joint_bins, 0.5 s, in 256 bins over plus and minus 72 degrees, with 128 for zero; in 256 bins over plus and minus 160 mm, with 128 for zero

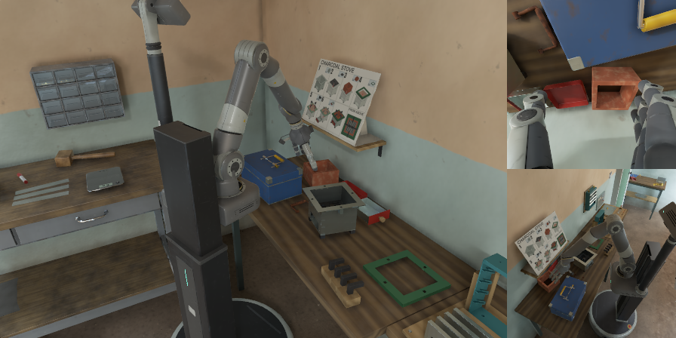R joints -1 21 11 118 -41 36 -29, 592 45 179, 28 -16 -95, 54 84 2, 152, tips 0 -93 176, 30 90 178, 0 91 178, -30 91 178. Torso joints 793. Base. Camera -662 -985 931, 59 67 -45, 73 -68 -5

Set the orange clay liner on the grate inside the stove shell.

109 151 115 109 105 123 155 255 128 128 128 128 128 128 128 128 128 128 128 128 128 128 128 128
